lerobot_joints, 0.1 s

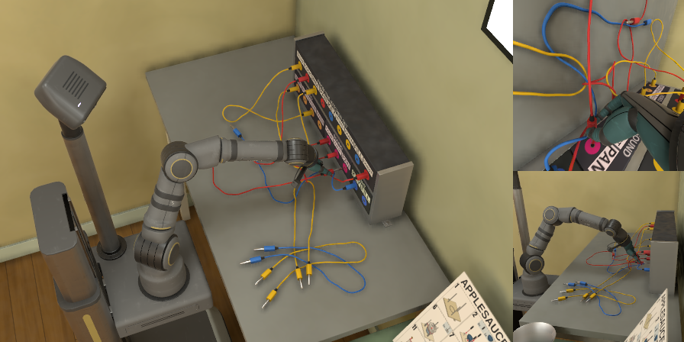R joints -49 28 -56 88 56 50 -140, 599 82 65, 70 -29 -66, -2 91 -42, 3, tips 13 29 104, 13 50 105, 6 38 53. Torso joints 390. Base. Camera 3 -1035 1580, 20 61 -77, 94 -34 -2
{"j1.pos": -48.6, "j2.pos": 27.9, "j3.pos": -56.4, "j4.pos": 88.3, "j5.pos": 55.8, "j6.pos": 49.7, "j7.pos": -140.4, "grip.pos": 3, "thumb_x.pos": 12.7, "thumb_y.pos": 28.9, "thumb_z.pos": 104.4, "index_x.pos": 13.1, "index_y.pos": 50.1, "index_z.pos": 104.9, "middle_x.pos": 5.7, "middle_y.pos": 38.3, "middle_z.pos": 52.7, "t1.pos": 390.0, "forward.pos": 0.0, "left.pos": 0.0, "turn_left.pos": 0.0}

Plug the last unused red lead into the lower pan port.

{"j1.pos": -53.8, "j2.pos": 22.8, "j3.pos": -59.7, "j4.pos": 91.2, "j5.pos": 50.7, "j6.pos": 49.7, "j7.pos": -137.4, "grip.pos": 0, "thumb_x.pos": 14.3, "thumb_y.pos": 42.5, "thumb_z.pos": 99.8, "index_x.pos": 15.5, "index_y.pos": 37.5, "index_z.pos": 100.4, "middle_x.pos": 5.6, "middle_y.pos": 37.7, "middle_z.pos": 53.4, "t1.pos": 390.0, "forward.pos": 0.0, "left.pos": 0.1, "turn_left.pos": 0.0}
